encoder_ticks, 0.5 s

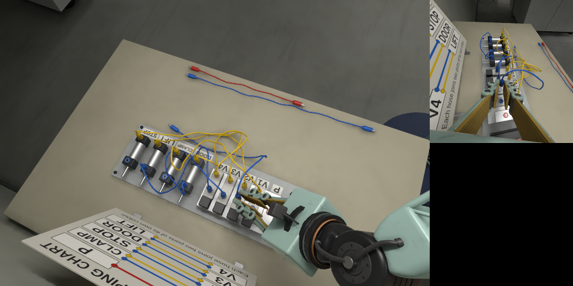R joints -59 51 90 -60 45 119, 685 688 134, 62 -16 -77, -24 -97 1, 12. Torso joints 145. Camera 647 814 839, 22 -31 -92, -90 -42 -8
1377,2626,3069,1364,2555,3402,12,145

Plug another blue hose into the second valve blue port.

1359,2661,3083,1256,2576,3529,0,145
